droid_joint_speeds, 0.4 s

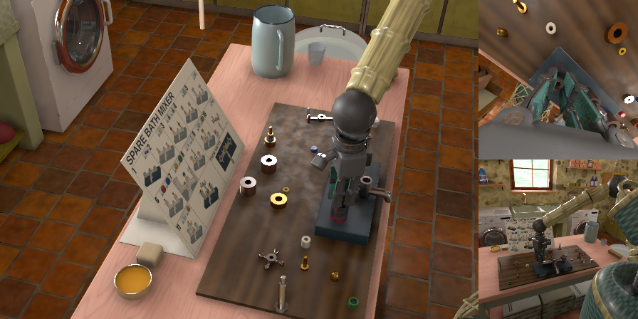R joints 141 15 45 110 -44 -57 46, 641 17 972, 0 0 -100, 24 -97 0, 16. Torso joints 515. Base. Camera 796 1008 1925, 6 -75 -65, -100 -7 0

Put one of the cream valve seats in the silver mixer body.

[0.00, 0.00, 0.00, 0.00, 0.00, 0.00, 0.00, 0.71, 0.000, 0.000, 0.000, 0.000]
